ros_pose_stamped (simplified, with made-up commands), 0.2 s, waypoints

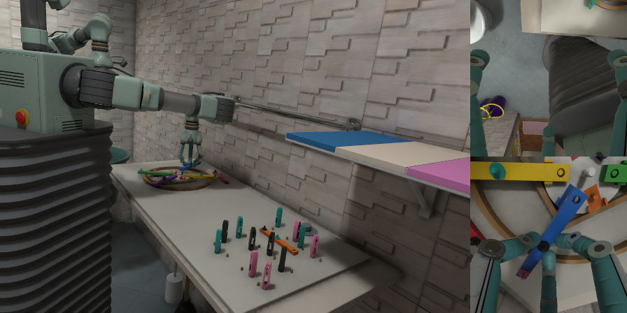R 514 -252 898, 0 -1 -100, 6 100 -1, 18, tips 0 -20 147, 14 9 146, -13 8 146. L 326 53 1166, 0 0 -100, 0 -100 0, 142, tips 0 82 147, 71 -41 147, -71 -41 147. Base. Camera -642 -867 1279, 91 33 -25, 36 -93 10
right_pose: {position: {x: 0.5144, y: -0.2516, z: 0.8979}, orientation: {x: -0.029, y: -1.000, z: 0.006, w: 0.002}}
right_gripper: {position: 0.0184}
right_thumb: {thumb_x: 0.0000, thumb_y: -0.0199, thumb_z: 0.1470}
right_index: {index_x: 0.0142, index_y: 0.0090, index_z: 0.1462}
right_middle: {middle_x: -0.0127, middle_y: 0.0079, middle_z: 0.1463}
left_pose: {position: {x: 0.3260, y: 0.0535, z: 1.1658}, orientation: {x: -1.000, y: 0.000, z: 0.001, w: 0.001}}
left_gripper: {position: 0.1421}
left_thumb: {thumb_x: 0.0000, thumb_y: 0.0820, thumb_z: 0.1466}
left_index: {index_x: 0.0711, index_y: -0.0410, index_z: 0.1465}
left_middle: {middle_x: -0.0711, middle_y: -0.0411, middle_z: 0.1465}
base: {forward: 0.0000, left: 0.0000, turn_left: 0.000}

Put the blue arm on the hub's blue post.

right_pose: {position: {x: 0.5154, y: -0.2513, z: 0.8933}, orientation: {x: -0.022, y: -0.999, z: 0.023, w: 0.008}}
right_gripper: {position: 0.0035}
right_thumb: {thumb_x: 0.0000, thumb_y: -0.0153, thumb_z: 0.1452}
right_index: {index_x: 0.0132, index_y: 0.0063, index_z: 0.1454}
right_middle: {middle_x: -0.0112, middle_y: 0.0037, middle_z: 0.1448}
left_pose: {position: {x: 0.3262, y: 0.0536, z: 1.1658}, orientation: {x: -1.000, y: 0.000, z: 0.001, w: 0.000}}
base: {forward: -0.0001, left: 0.0001, turn_left: 0.000}
